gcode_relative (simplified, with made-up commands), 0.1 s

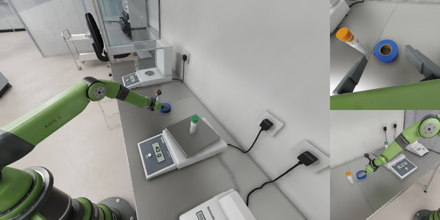R 691 -143 72, 75 -16 -64, -21 -98 0, 104. Camera 76 -446 669, 66 30 -69, 41 -91 0

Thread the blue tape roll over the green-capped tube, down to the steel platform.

G91 G1 X8.3 Y-1.4 Z-8.9 A-0.3 B-0.7 C0.0 S103.8
